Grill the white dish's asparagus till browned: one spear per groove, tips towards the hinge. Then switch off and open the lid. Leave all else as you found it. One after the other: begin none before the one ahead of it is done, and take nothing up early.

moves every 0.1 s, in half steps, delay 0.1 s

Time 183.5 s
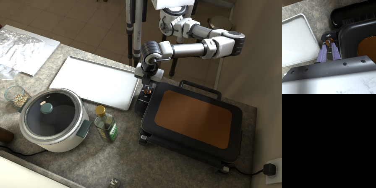C560 R509688366501600501593500463018e595642391

R501500498
R501506496
R504518495
R503526497
R503526497
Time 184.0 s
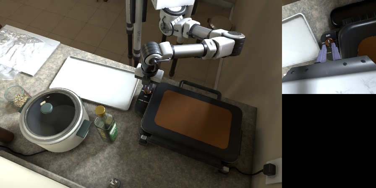C560 R509690365501600501593500463018e595644390

R501522498
R500518500
R500512500
hold
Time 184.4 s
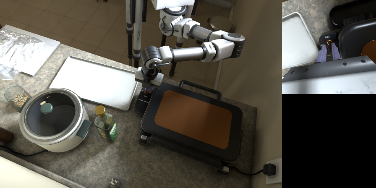C560 R509694365500600501593500463018e596645390

hold
R500500500500500500489
hold
hold
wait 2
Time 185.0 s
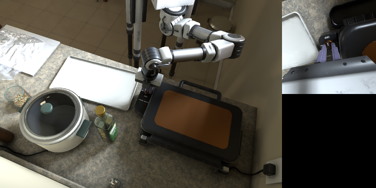C560 R509694365500600501593500463007e596645390

R502500501
hold
hold
R502500501500520500500
R502500501500544500500
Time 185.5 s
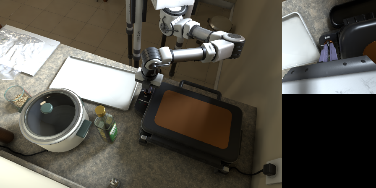C560 R509694365500600501591500459007e596646390

R502500501501576498500
R502500501501598498500
R502500501500612500500e500516494
R502500499500616500500e502508499
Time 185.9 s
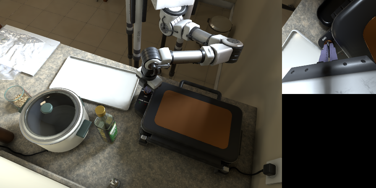C560 R509694365500600500552500414007e595651388

R504500499500618500500e501498502
R504500499501618498500e500502500
R504500499501616498500e499504498
R503500497501616498500e500498500
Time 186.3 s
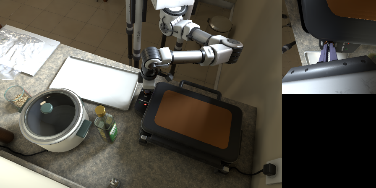C560 R509694365500600500465501406007e595651388

R503500497500616500500
R503500497500616500500e501490504
R503500497500616500500
R503500497500616500500e499494502
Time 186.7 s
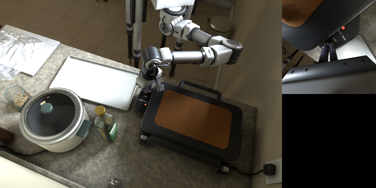C560 R509694366500600501414500450007e596651388

R504500495501618498500e498498499
R502500494498614499500
R502500494498592499500e499494502
R502500494500566500500e500482506
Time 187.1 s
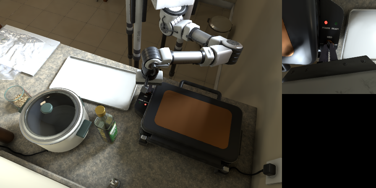C560 R509694366500600501402500521007e596652387

R501500496498536499500
R501500496498516499500
hold
hold
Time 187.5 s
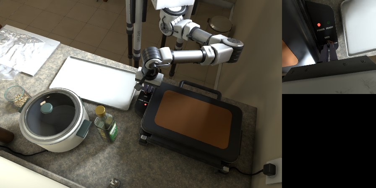C560 R509694366500600501407500537007e596650388

hold
hold
hold
hold
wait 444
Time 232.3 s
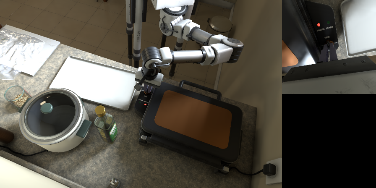C560 R509694366500600501407500537007e596650388

hold
hold
hold
hold
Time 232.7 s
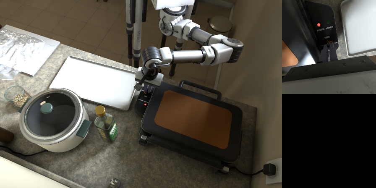C560 R509694366500600501407500537007e596650388

hold
hold
hold
hold
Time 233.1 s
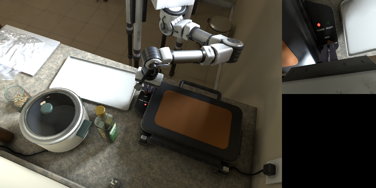C560 R509694366500600501407500537007e596650388

hold
hold
hold
hold
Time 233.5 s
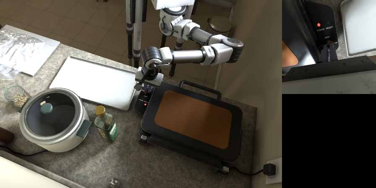C560 R509694366500600501407500537007e596650388

hold
hold
hold
hold
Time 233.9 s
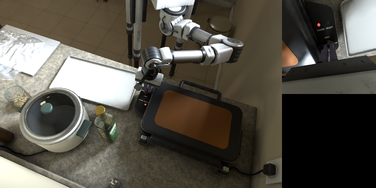C560 R509694366500600501407500537007e596650388

hold
hold
hold
hold
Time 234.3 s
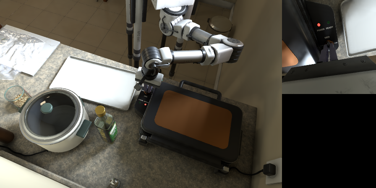C560 R509694366500600501407500537007e596650388

hold
hold
hold
hold
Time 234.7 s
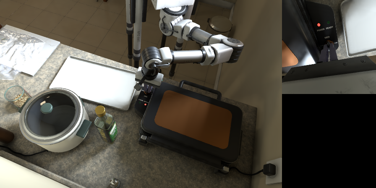C560 R509694366500600501407500537007e596650388

hold
hold
hold
hold
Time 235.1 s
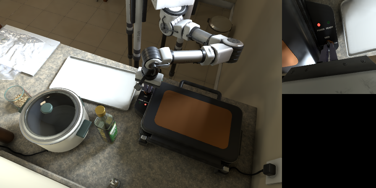C560 R509694366500600501407500537007e596650388

hold
hold
hold
hold
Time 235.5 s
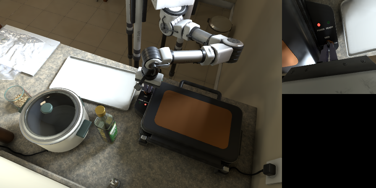C560 R509694366500600501407500537007e596650388

hold
hold
hold
hold
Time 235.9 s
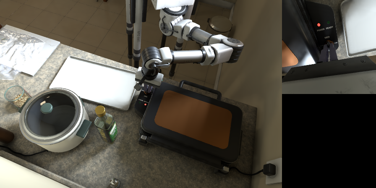C560 R509694366500600501407500537007e596650388

hold
hold
hold
hold
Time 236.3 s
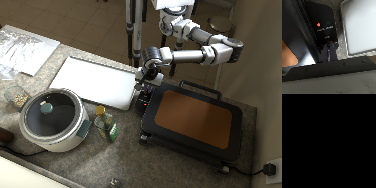C560 R509694366500600501407500537007e596650388

hold
hold
hold
hold
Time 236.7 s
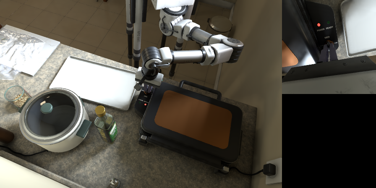C560 R509694366500600501407500537007e596650388

hold
hold
hold
hold
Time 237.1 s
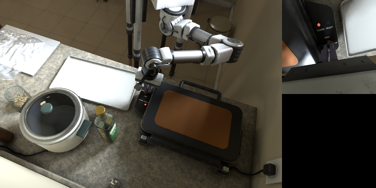C560 R509694366500600501407500537007e596650388

hold
hold
hold
hold
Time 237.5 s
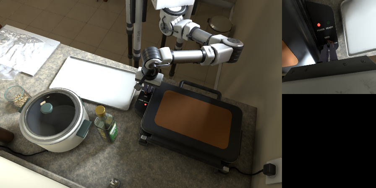C560 R509694366500600501407500537007e596650388

hold
hold
hold
hold
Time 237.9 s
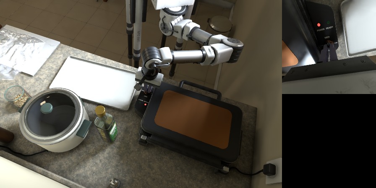C560 R509694366500600501407500537007e596650388

hold
hold
hold
hold
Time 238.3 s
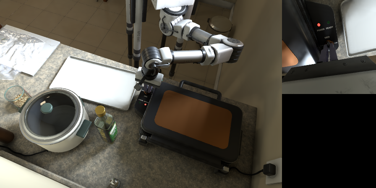C560 R509694366500600501407500537007e596650388

hold
hold
hold
hold
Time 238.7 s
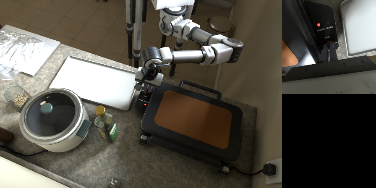C560 R509694366500600501407500537007e596650388

hold
hold
hold
hold
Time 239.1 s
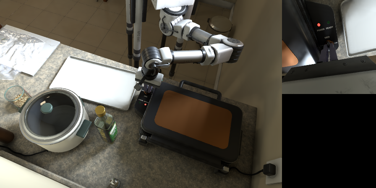C560 R509694366500600501407500537007e596650388

hold
hold
hold
hold
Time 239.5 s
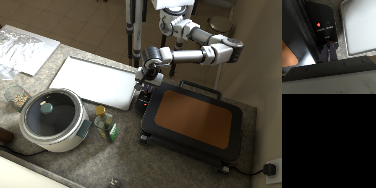C560 R509694366500600501407500537007e596650388

hold
hold
hold
hold
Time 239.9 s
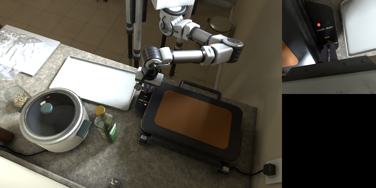C560 R509694366500600501407500537007e596650388

hold
hold
hold
hold
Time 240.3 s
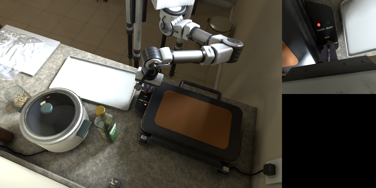C560 R509694366500600501407500537007e596650388

hold
hold
hold
hold
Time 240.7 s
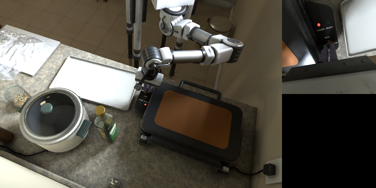C560 R509694366500600501407500537007e596650388

hold
hold
hold
hold
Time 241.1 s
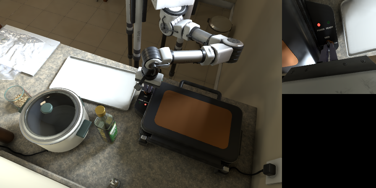C560 R509694366500600501407500537007e596650388

hold
hold
hold
hold
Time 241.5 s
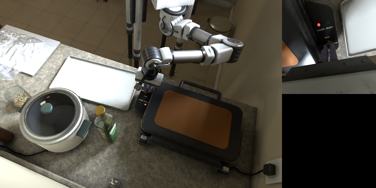C560 R509694366500600501407500537007e596650388

hold
hold
hold
hold
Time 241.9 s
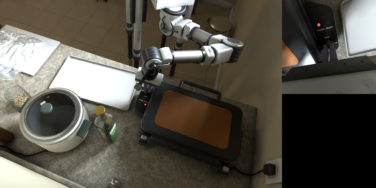C560 R509694366500600501407500537007e596650388

hold
hold
hold
hold
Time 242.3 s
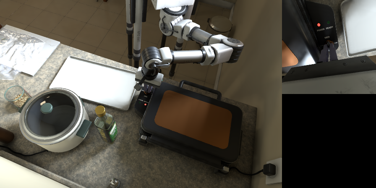C560 R509694366500600501407500537007e596650388

hold
hold
hold
hold
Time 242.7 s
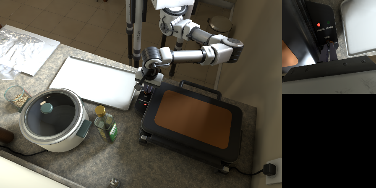C560 R509694366500600501407500537007e596650388

hold
hold
hold
hold
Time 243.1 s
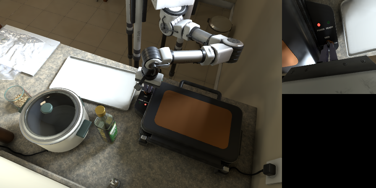C560 R509694366500600501407500537007e596650388

hold
hold
hold
hold
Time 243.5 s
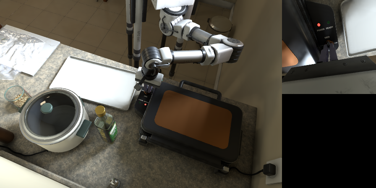C560 R509694366500600501407500537007e596650388

hold
hold
hold
hold
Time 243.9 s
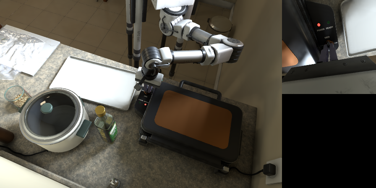C560 R509694366500600501407500537007e596650388

hold
hold
hold
hold
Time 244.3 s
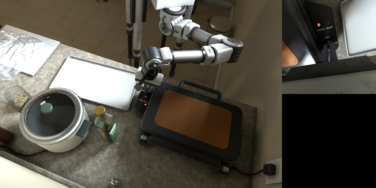C560 R509694366500600501407500537007e596650388

hold
hold
hold
hold
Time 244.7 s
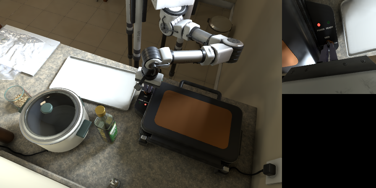C560 R509694366500600501407500537007e596650388

hold
hold
hold
hold
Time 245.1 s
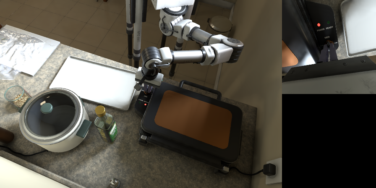C560 R509694366500600501407500537007e596650388

hold
hold
hold
hold
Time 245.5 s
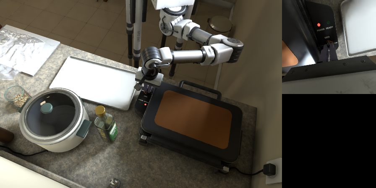C560 R509694366500600501407500537007e596650388

hold
hold
hold
hold
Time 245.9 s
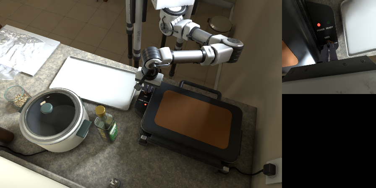C560 R509694366500600501407500537007e596650388

hold
hold
hold
hold
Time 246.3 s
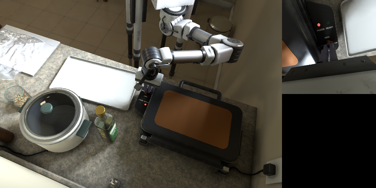C560 R509694366500600501407500537007e596650388

hold
hold
hold
hold
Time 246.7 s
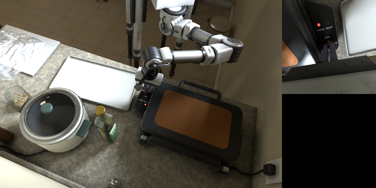C560 R509694366500600501407500537007e596650388

hold
hold
hold
hold
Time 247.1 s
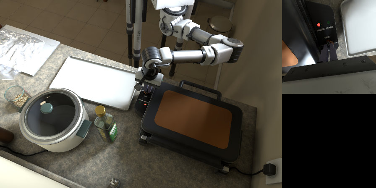C560 R509694366500600501407500537007e596650388

hold
hold
hold
hold
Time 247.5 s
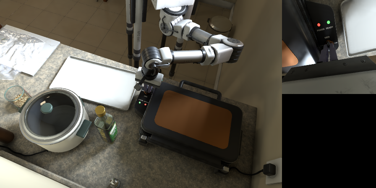C560 R509694366500600501407500537007e596650388

hold
hold
hold
hold
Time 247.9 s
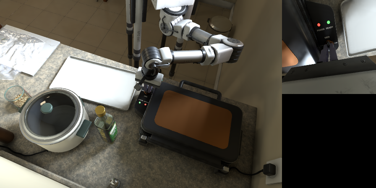C560 R509694366500600501407500537007e596650388

hold
hold
hold
hold
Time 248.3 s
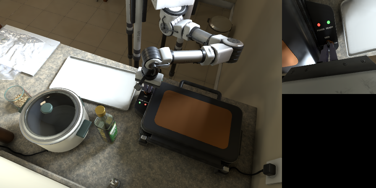C560 R509694366500600501407500537007e596650388

hold
hold
hold
hold
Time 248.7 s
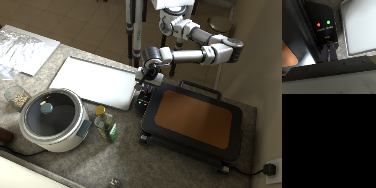C560 R509694366500600501407500537007e596650388

hold
hold
hold
hold
